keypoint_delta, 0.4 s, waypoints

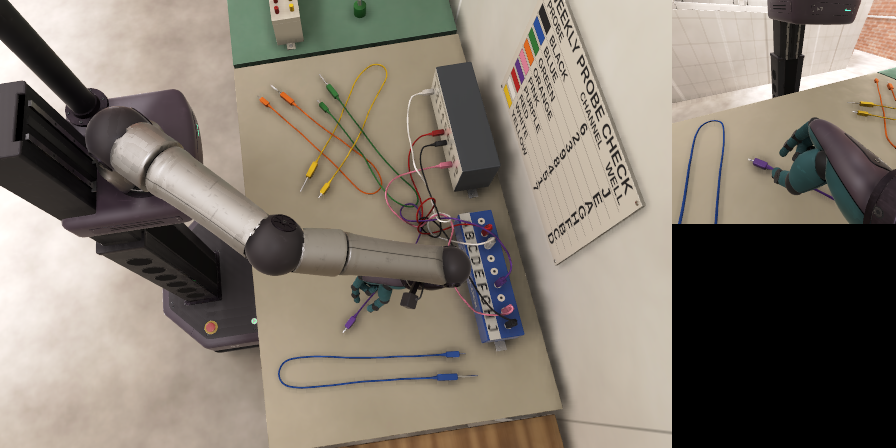R 5 1103 196, -31 83 -45, -81 1 58, 9, tips 15 30 124, 15 64 125, 7 43 74, -10 40 66, -21 39 60. Base. Camera 1168, -5 94 33, 100 5 0

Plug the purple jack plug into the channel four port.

R501519496491499503499499499t500500500i500500500m500500500r500500499l500500500 B500500500
